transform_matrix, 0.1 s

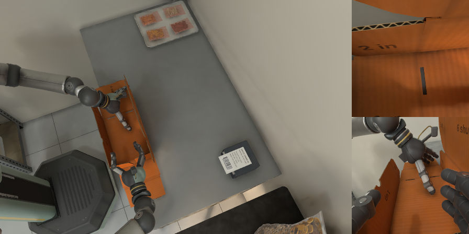R 465 -94 867, -1 99 -11, 100 0 -8, 77, tips 0 -48 145, 23 47 147, 0 47 147, -23 50 146. L 538 130 766, 54 -6 -84, -20 -98 -6, 126, tips 0 102 125, 23 -102 129, 0 -102 129, -23 -103 128. Base. Camera 546 -430 1929, 14 35 -93, 92 -39 0
right matrix: 0.084 0.996 -0.005 0.465 0.111 -0.004 0.994 -0.094 0.990 -0.084 -0.111 0.867; gripper: 0.077; thumb: 0.000 -0.048 0.145; index: 0.023 0.047 0.147; middle: 0.000 0.047 0.147; ring: -0.023 0.050 0.146
left matrix: 0.817 -0.196 0.542 0.538 -0.197 -0.979 -0.057 0.130 0.542 -0.061 -0.838 0.766; gripper: 0.126; thumb: 0.000 0.102 0.125; index: 0.023 -0.102 0.129; middle: 0.000 -0.102 0.129; ring: -0.023 -0.103 0.128
base: 0.000 0.000 0.000

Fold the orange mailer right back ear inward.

right matrix: 0.100 0.995 -0.007 0.465 0.104 -0.003 0.995 -0.096 0.990 -0.100 -0.104 0.860; thumb: 0.000 -0.046 0.145; index: 0.023 0.045 0.147; middle: 0.000 0.045 0.147; ring: -0.023 0.052 0.146
left matrix: 0.808 -0.230 0.542 0.535 -0.250 -0.968 -0.038 0.132 0.533 -0.104 -0.840 0.745; thumb: 0.000 0.085 0.137; ring: -0.023 -0.085 0.140
